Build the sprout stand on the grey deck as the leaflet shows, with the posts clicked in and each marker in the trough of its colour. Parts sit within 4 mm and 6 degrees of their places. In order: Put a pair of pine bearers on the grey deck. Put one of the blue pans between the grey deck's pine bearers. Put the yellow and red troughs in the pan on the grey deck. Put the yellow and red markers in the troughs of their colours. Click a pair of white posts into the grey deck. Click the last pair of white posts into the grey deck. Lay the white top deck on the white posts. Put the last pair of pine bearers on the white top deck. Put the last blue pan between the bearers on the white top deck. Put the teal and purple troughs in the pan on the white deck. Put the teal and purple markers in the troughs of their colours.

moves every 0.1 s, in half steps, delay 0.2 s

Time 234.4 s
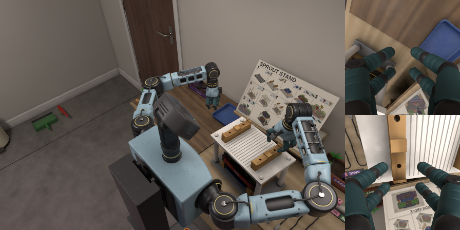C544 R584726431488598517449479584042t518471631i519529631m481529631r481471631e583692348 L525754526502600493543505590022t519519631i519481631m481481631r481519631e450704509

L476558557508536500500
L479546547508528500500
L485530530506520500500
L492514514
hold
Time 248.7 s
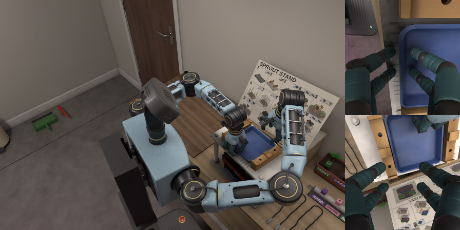C544 R576712433491598519468479592059t518462631i519537631m481537631r481463631e560686354 L542744441507600504585492552020t519518631i519482631m481482631r481518631e496695503

R537512475494580498500i500502500 L492428498502532496500t500518500i500482500m500482500r500518500
R539512475492586496500 L486446496502554494500t500523500i500477500m500477500r500523500
R539512475492588496500 L484464496502570492500
R541512475492588496500 L484476498502574492500
R541512475494586496500 L486484498502566494500e490498514
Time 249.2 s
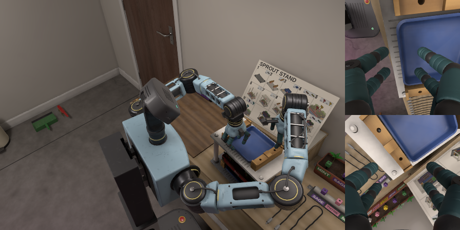C544 R584714428501599516518484597070t518457631i519543631m481543631r481457631e560685351 L541731440510599503594490534056t519537631i519465631m481465631r481536631e495690503

R543514473498586494500 L488490498502554496500i500498500e490498514
R541514471502586492500 L490494498500534498500
R541514471504588490500 L494498498500516498500
R541512473506588490500 L496498500
R541512475506586488500e498496494
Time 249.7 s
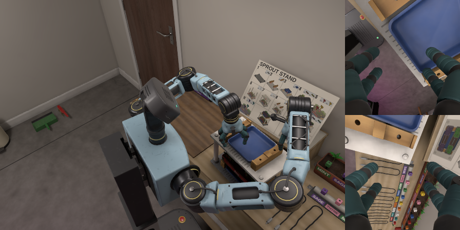C544 R593717422511599509567486573071t518457631i519543631m481543631r481457631e559685349 L539728440514599499599486495067t519542631i519458631m481458631r481542631e494689505

R539512475506582488500
R535512477506576488500
R527508481506564490500
R522506487504548494500
R512502492502528496500
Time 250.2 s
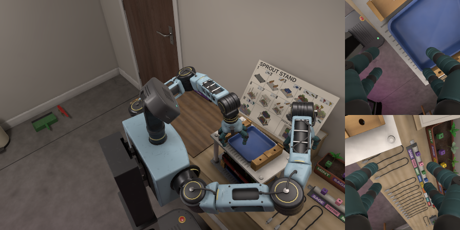C544 R603720416523597502596477515071t518457631i519543631m481543631r481457631e559685348 L539728440514599499599486493068t519542631i519458631m481458631r481542631e494689505

hold
R498498500500504498500
R496498500
hold
hold
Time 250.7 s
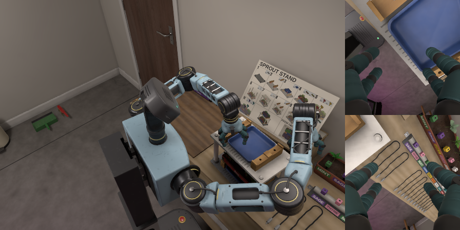C544 R606721415525597499597474498071t518457631i519543631m481543631r481457631e559685348 L539728440514599499599486493068t519542631i519458631m481458631r481542631e494689505

hold
hold
L496500502
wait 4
B499506505
B498517513
B496531523
B494543532
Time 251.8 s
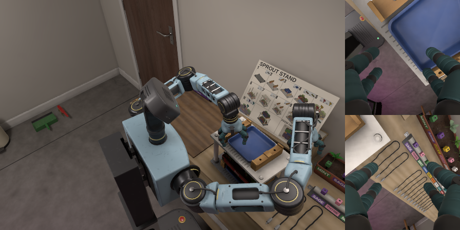C544 R606721415526597499597474498071t518457631i519543631m481543631r481457631e559685349 L539728440514599499599486494068t519542631i519458631m481458631r481542631e493689506

B492553539
B491559544
B490564548
B489566550
B489565550
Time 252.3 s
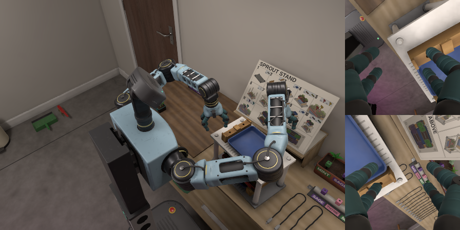C544 R589721453526597502596474510071t518457631i519543631m481543631r481457631e551685381 L520728470514599500599486505068t519542631i519458631m481458631r481542631e466689529

B490562547
B491556543
B493548536
B494537529
B496526519
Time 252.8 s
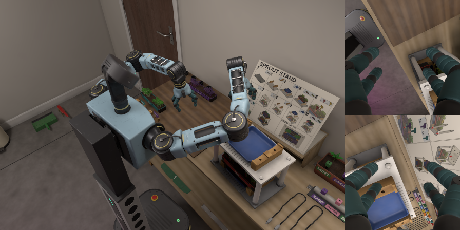C544 R557721501525597506593474526071t518457631i519543631m481543631r481457631e533685423 L486728506514599503596486522068t519542631i519458631m481458631r481542631e425689555

B498513510
B502507506
B506512510
B510524519
B514537529
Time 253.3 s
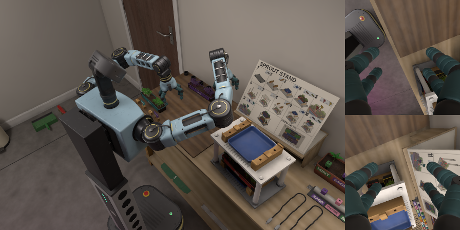C544 R544720518525597508591474532071t518457631i519543631m481543631r481457631e524685439 L473728518514599504595486528068t519542631i519458631m481458631r481542631e408689563

B517548537
B520556543
B521561547
B522563549
B522563549
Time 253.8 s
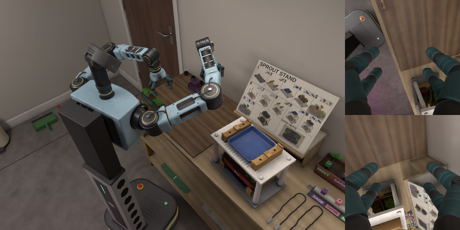C544 R526721552524597511587474542071t518457631i519543631m481543631r481457631e515685471 L455728544513599505591486539068t519542631i519458631m481458631r481542631e385690582

B521560547
B519555543
B517547538
B514538530
B510527521
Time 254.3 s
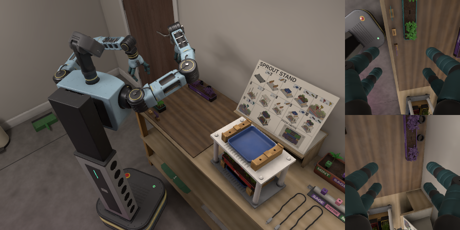C544 R491721600521597514579474556071t518457631i519543631m481543631r481457631e493685518 L422728580512599507583486553068t519542631i519458631m481458631r481542631e347689605

B506515511
hold
hold
hold
hold
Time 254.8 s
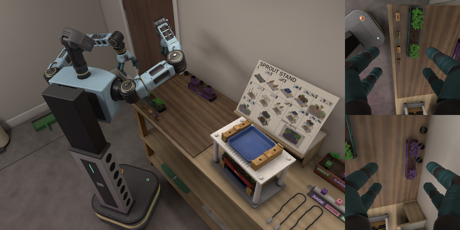C544 R474721616521597516575474561071t518457631i519543631m481543631r481457631e483685535 L407728593512599508580486559068t519542631i519458631m481458631r481542631e331689613

R494498502500500500500
R494498502
hold
hold
R510514498 L506516502
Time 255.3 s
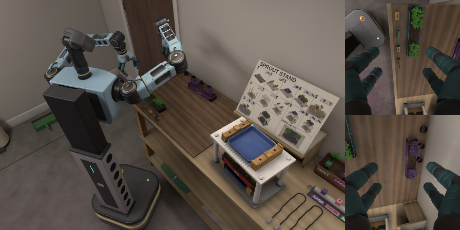C544 R475721616520597516575474561071t518457631i519543631m481543631r481457631e483685535 L408728593512599508580486559068t519542631i519458631m481458631r481542631e331689613

R520534501 L512538508
R538560505 L522566515
R550582507 L531586519
R562596506 L539602521
R568604506 L541610523
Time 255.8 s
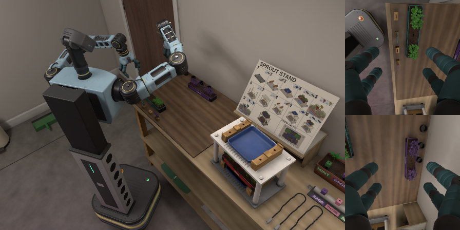C544 R479727617520597516575475561071t518457631i519543631m481543631r481457631e484689534 L410735594511599508580486559068t519542631i519458631m481458631r481542631e333694613

R570608506 L541614523
R570610506e504540498 L541616525502502500500
R572610506e500540504 L541618525
R572610506502502500500e496538512 L541616525
R572610506 L539608523
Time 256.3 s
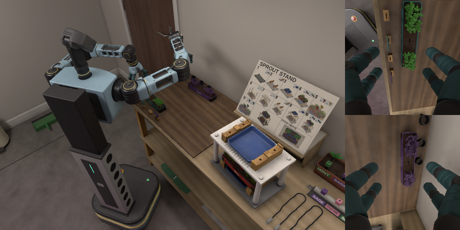C544 R493747618520597515575475561071t518457631i519543631m481543631r481457631e486696533 L419756599511599508580487559068t519542631i519458631m481458631r481542631e338703612

R570608508 L535596521
R564600508502500498500 L528576517e529532479
R556588506 L518556511
R542568505 L510530506
R530548501
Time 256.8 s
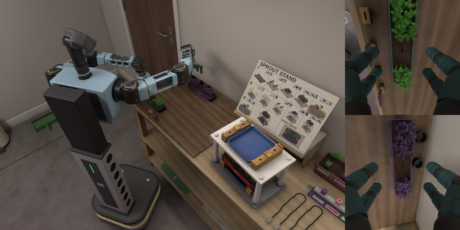C544 R508771620519597515576475561071t518457631i519543631m481543631r481457631e484705537 L427778604510599508580487558068t519542631i519458631m481458631r481542631e346713607

R516526500 L498502500
hold
hold
hold
hold
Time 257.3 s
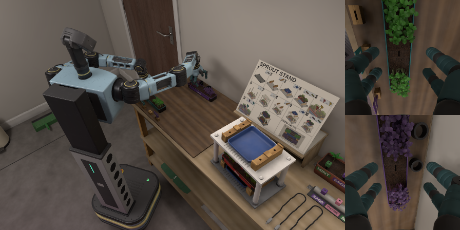C544 R515781621520597516575474561071t518457631i519543631m481543631r481457631e481710541 L429782605511599508580486558068t519542631i519458631m481458631r481542631e347714606

hold
R496496498
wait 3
R504516490 L508516488500502500500
R511536480 L515534478
R511556480 L515552478
R508562486 L508558486
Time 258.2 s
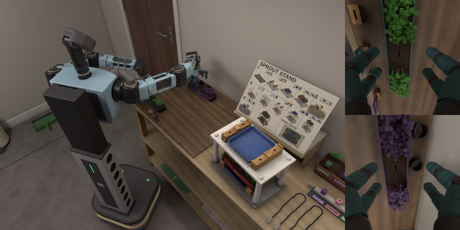C544 R516783620520597516575474561071t518457631i519543631m481543631r481457631e481711540 L430784603511599508581486558068t519542631i519458631m481458631r481542631e349715605

R500566494 L500562494500500498500
R496562498 L496562498
R494554498 L496554498
R496542498 L498542498
R498526496 L498526498
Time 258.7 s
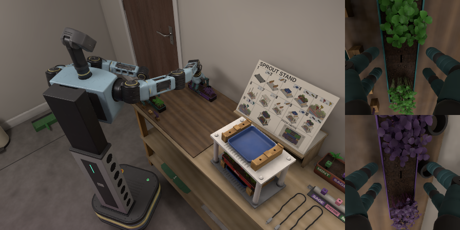C544 R517797619520597516575474561071t518457631i519543631m481543631r481457631e478718543 L431797602511599508581486558068t519542631i519458631m481458631r481542631e351722601

hold
hold
Rt500505500i500495500m500495500r500505500 Lt500495500i500505500m500505500r500495500
hold
Rt500505500i500495500m500495500r500505500 Lt500495500m500505500r500495500
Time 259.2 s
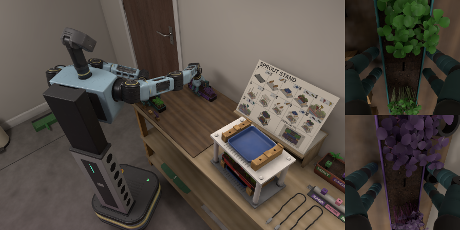C544 R517801619520597516575474560069t518458631i519543631m481542631r481457631e476720544 L431801602511599508581486557066t519541631i519459631m481459631r481541631e351724600

Rt500505500i500495500m500495500r500505500 Lt500495500i500505500m500505500r500495500
Rt500505500i500495500m500495500r500505500 Lt500495500i500505500m500505500r500495500
Rt500505500i500495500m500495500r500505500 L498498498t500501500i500505500m500501500r500495500
Rt500503500 Lt500497499i500506499m500506499r500494499
Rt500508499i500486498m500486498r500513498 Lt500490498i500515497m500515498r500485498
Rt500514498i500477496m500477496r500522496 Lt500483497i500523495m500524495r500477495
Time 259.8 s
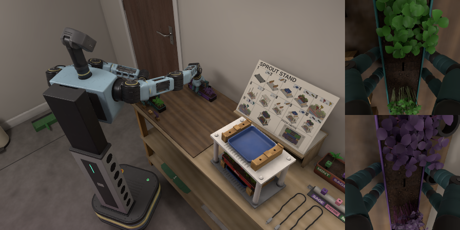C544 R517801619520597516575474560057t518464631i519537631m481537631r481463631e476720544 L431801602511599508581486557056t519536631i519464631m481464631r481536631e351724600

Rt500516497i500475495m500475495r500524495 Li500524495m500524495r500476495
Lm500524495
hold
R496494496 L498494498
R496478498 L498480498
R496458498 L498458500
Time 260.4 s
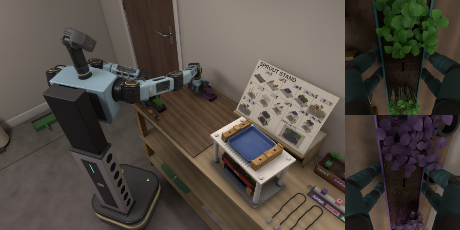C544 R517801619520597516575474561054t518465631i519535631m481535631r481465631e476720544 L431801602511599508581486558053t519534631i519465631m481465631r481534631e351724600

R496430496e526460483 L496432500
R490410494 L492412500e493452522
R469404481500498500500 L484396510500494500500
R443406468500494500500 L473388523500488500500
R417412452500490500500 L461380535500482500500
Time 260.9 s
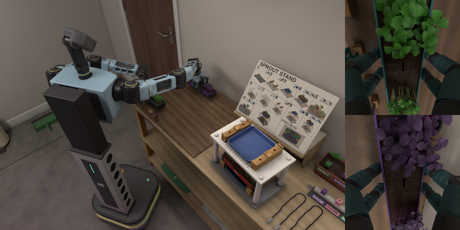C544 R516788618520597516575474561054t518465631i519535631m481535631r481465631e482712538 L431787602512599508580486558053t519534631i519465631m481465631r481534631e349717604

R402414445500488500500 L455376541500480500500
R394416441500486502500 L451374545498478500500
R392418441500486502500 L449374545498476502500
R394420441498486502500 L449374547500476502500
R394420441498486502500 L449374547500476502500e460440513
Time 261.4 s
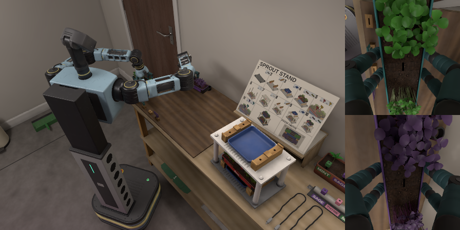C544 R497770608519596519570473566054t518465631i519535631m481535631r481465631e490704521 L422762611511599510571486569053t519534631i519465631m481465631r481534631e340705611

R394420441498486502500 L449374547500476500500e464442511
R392420441498486500500 L449372547500476500500e466442507
R392420441498486500500 L449372547500476500500e470444503
R392422441498488500500 L449376545500476500500e476444499
R394420441498488502500 L453384543500478500500e478446495
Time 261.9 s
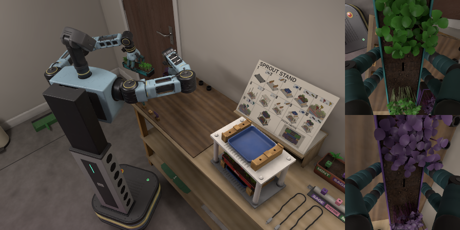C544 R477756597517596520563473573054t518465631i519535631m481535631r481465631e492699514 L413739620509599511559486579053t519534631i519465631m481465631r481534631e333696613

R394420441498486502500 L457396537500480500500
R394420441498486502500e496470508 L467418529500484500500
R392420443498486500500e495462520 L475440521500488500500
R393416451498486500500 L484466510
R393412463498484500500
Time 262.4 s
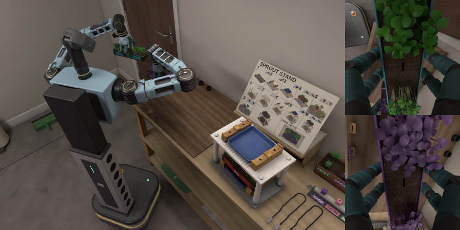C544 R456739585515596522556474578054t518465631i519535631m481535631r481465631e492695511 L405717628507599512547486587053t519534631i519465631m481465631r481534631e328685612

R396408487498484502500 L496494500
R400408509498484502500
R417416528500488502500
R435430536500490500500
R461456529
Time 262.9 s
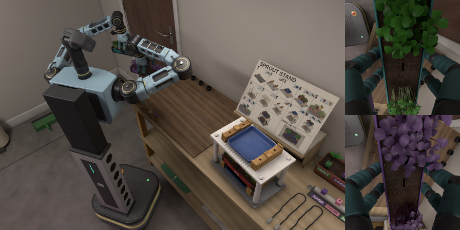C544 R435721581513597523548474584054t518465631i519535631m481535631r481465631e488685522 L404714629507599512546486588053t519534631i519465631m481465631r481534631e327683612

R480476515500496500500
hold
hold
hold
hold
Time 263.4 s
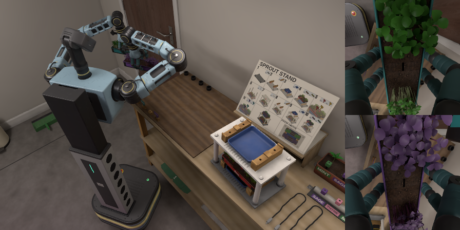C544 R429714585512597523545474586054t518465631i519535631m481535631r481465631e483680532 L404714629507599512546486588053t519534631i519465631m481465631r481534631e327683612

hold
hold
R498500498
hold
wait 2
B500499500
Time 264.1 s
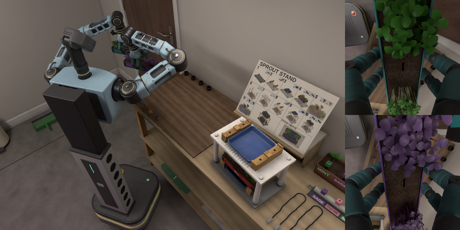C544 R429715585512597523545474586054t518465631i519535631m481535631r481465631e483680531 L404715629507599512546486588053t519534631i519465631m481465631r481534631e327683612

B498495497
B493486493
B488475487
B483464482
B479455477
B475448473
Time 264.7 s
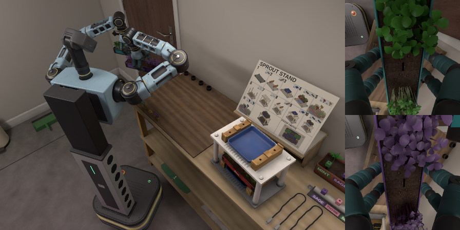C544 R435715579513597522547474585054t518465631i519535631m481535631r481465631e491680520 L411715624508599512548486587053t519534631i519465631m481465631r481534631e338683606

B472444470
B470440468
B469438467
B469438468
B470441469
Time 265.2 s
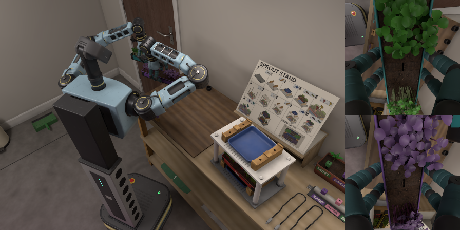C544 R463715546515597521555474579054t518465631i519535631m481535631r481465631e513680481 L444715593508599511557486581053t519534631i519465631m481465631r481534631e370683583

B472444471
L494498502500500500500 B475450473
B479457477
B484466482
B489475487
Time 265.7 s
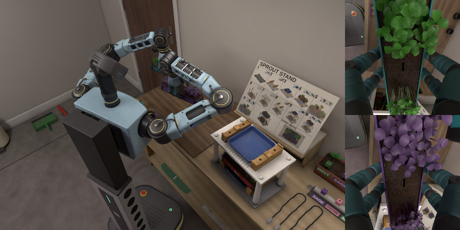C544 R486715513517597520563474573054t518465631i519535631m481535631r481465631e527680449 L472714561509599511564486575053t519534631i519465631m481465631r481534631e393683562

B493486493
B497494497
L492498502 B499492496
B498483492
B495471486
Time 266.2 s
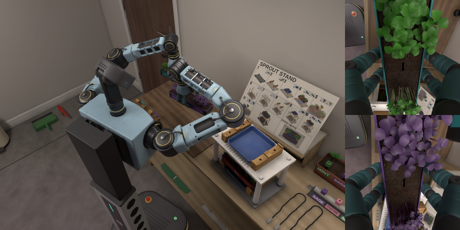C544 R495715499518597519566474571054t518465631i519535631m481535631r481465631e533680432 L482714548510599510567486573053t519534631i519465631m481465631r481534631e405683551

B492461481
B491452477
B490446475
B489441472
B488438470
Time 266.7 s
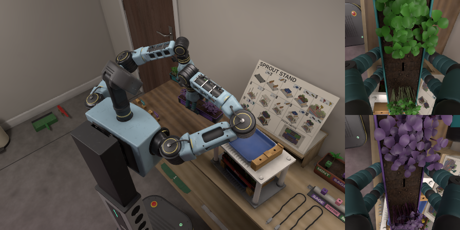C544 R510714479519597518570474567054t518465631i519535631m481535631r481465631e546680407 L501714529510599510572486568053t519534631i519465631m481465631r481534631e426683535

B487436469
B487436469
B488437470
B489441471
B489446474
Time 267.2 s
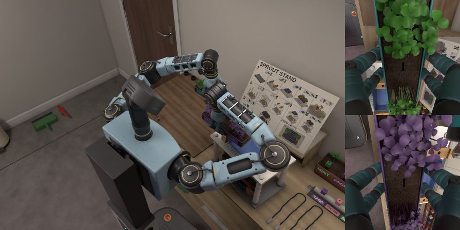C544 R535715443520597516577474559054t518465631i519535631m481535631r481465631e563680367 L531714494511599508579486560053t519534631i519465631m481465631r481534631e458683508

B491453477
B493461481
B495470485
B496480490
B498491496
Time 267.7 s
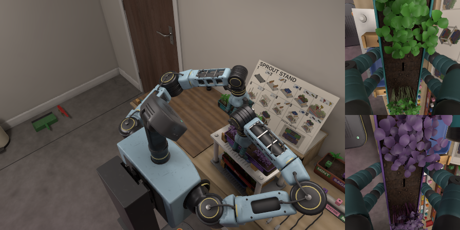C544 R551715415522597514581474552054t518465631i519535631m481535631r481465631e571680342 L551714465512599508583486554053t519534631i519465631m481465631r481534631e476683489

hold
hold
hold
hold
hold
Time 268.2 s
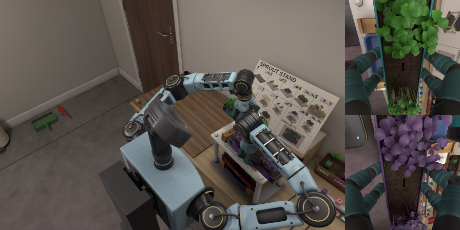C544 R553714409522597513582474551054t518465631i519535631m481535631r481465631e573680335 L554714460512599507584486552053t519534631i519465631m481465631r481534631e480683484

hold
hold
hold
hold
hold
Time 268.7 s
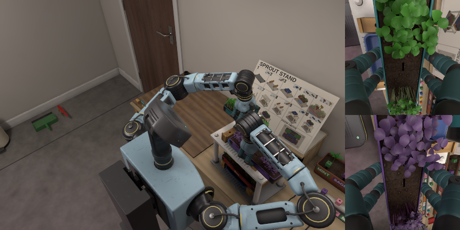C544 R553715409522597514582474551054t518465631i519535631m481535631r481465631e573680335 L554714460512599507584486552053t519534631i519465631m481465631r481534631e480683484

hold
L522498487
L547500479
L571506468
L579516464
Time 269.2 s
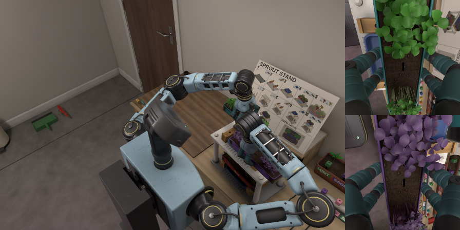C544 R553714409522597514582474551054t518465631i519535631m481535631r481465631e573680335 L556714459512599507584486552053t519534631i519465631m481465631r481534631e483683481

L563534468
L539552479
L516564492
L502568498
L498558502
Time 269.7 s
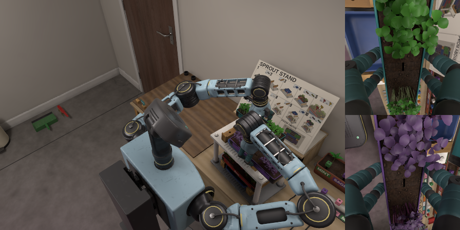C544 R554715409522597514582474551054t518465631i519535631m481535631r481465631e573680335 L569719453511599507584487552053t519534631i519465631m481465631r481534631e491684471

L496546500e496522510
L496534498e498512506
L496526498
L496516500
hold
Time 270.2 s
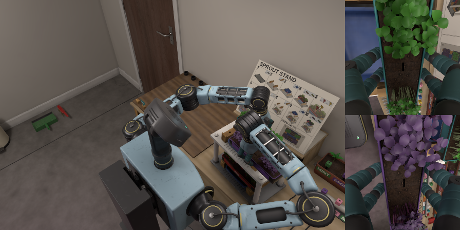C544 R554715409522597514582474551054t518465631i519535631m481535631r481465631e573680335 L570732453512599507584486552053t519534631i519465631m481465631r481534631e492690473

hold
hold
L496502500t500493499i500512498m500513498r500488498
Lt500499500i500499500m500499500r500499500
Lt500502500i500498500m500498500r500502500
Lt500504500i500496500m500496500r500504500
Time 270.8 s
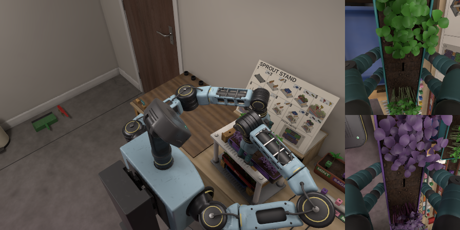C544 R553715409522597514582474551054t518465631i519535631m481535631r481465631e573680335 L570734453512599507584486552054t519535631i519465631m481465631r481535631e491691473

Lt500506500i500495500m500495500r500505500
Li500495500m500495500r500505500
Lt500502500i500498500m500497500r500503500
Lm500499500
hold
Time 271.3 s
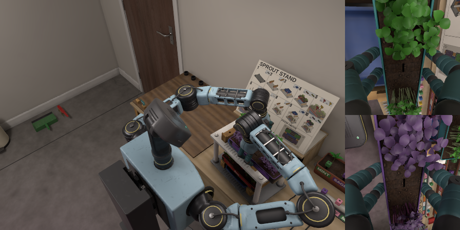C544 R553715409522597514582474551054t518465631i519535631m481535631r481465631e573680335 L570734453512599507584486552066t519541631i519459631m481459631r481541631e491691473

hold
L498488500
L498468500
L496440500
L496416500
L488408506
L475412521
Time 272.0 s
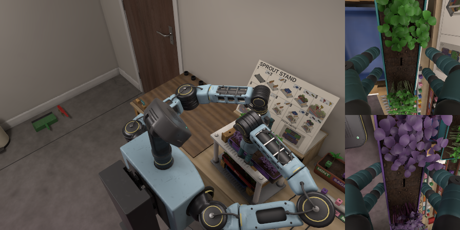C544 R554715409522597514582474551054t518465631i519535631m481535631r481465631e573680335 L570728453512599507584486552066t519541631i519459631m481459631r481541631e492689473

R496496510 L455430543
R493494528 L434452568e446482560
R490492556 L416472586e428492578
R488488582 L409484597
R487486602 L405488597
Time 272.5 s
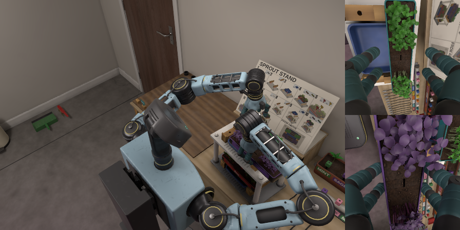C544 R553714411522597514582474551054t518465631i519535631m481535631r481465631e573680336 L563713460512599507584486552066t519541631i519459631m481459631r481541631e487682476

R485484614 L407488597
R485482620 L407486595
R486482624 L407486593e409498549
R486482624 L407486593e405490541
R486482624 L407486593e405494535
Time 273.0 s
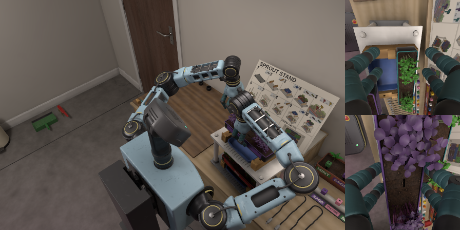C544 R551711436522597512582475551054t518465631i519535631m481535631r481465631e568676361 L542710483513599507584485552066t519541631i519459631m481459631r481541631e466684494

R485482618504498498500 L412486589e417498526
R487484606 L420488580e429506520
R491488588 L434488566
R494488566 L451490547
R495490542 L469492529
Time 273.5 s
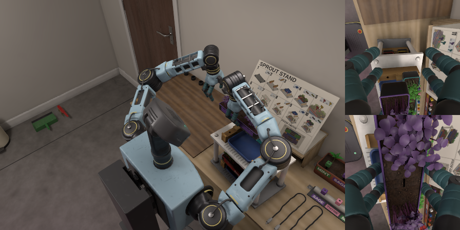C544 R549708459522597513582475551054t518465631i519535631m481535631r481465631e558674378 L526707500513599507584486552066t519541631i519459631m481459631r481541631e450683499

R499492520
L494498500
hold
R500498496
hold
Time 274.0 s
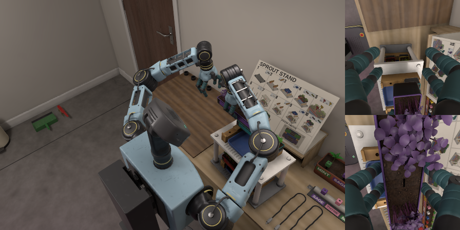C544 R548707467522597514582474551054t518465631i519535631m481535631r481465631e551674386 L521706505512599507584486552066t519541631i519459631m481459631r481541631e444684500

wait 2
R500498494 L500498494
R500496492
L502498492
hold
R500498496 L500498496
